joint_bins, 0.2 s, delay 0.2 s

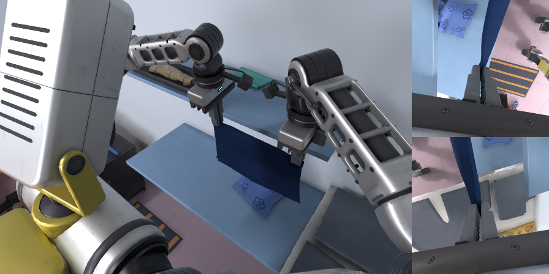R joints 126 53 -93 106 -71 102 -35, 410 -229 507, 21 0 -98, 98 -1 21, 6. L joints 117 12 -82 87 105 -102 -13, 413 -9 508, 20 0 -98, -98 2 -20, 4. Torso joints 483. Base. Camera -1 -334 873, 58 52 -63, 65 -76 -3

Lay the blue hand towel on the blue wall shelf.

129 129 129 131 129 129 130 17 129 129 129 131 129 128 130 2 128 165 128 128
